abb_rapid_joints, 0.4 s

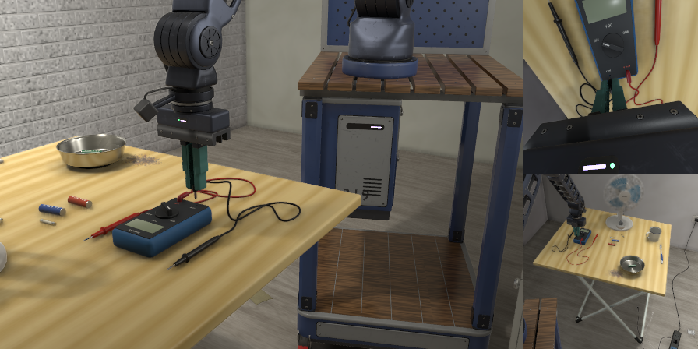R joints 19 50 -4 91 5 39 -3, 875 -370 75, 0 0 -100, -37 -93 0, 7. Camera 1673 -101 387, -92 -18 -34, -19 98 -1
MoveAbsJ [18.9,50.4,-3.8,91.1,4.7,38.9,-3.5], vmax, fine, tool0;
g_MoveTo 7.2;

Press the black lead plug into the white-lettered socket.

MoveAbsJ [18.9,50.8,-3.8,91.2,4.8,38.3,-3.4], vmax, fine, tool0;
g_MoveTo 0.2;
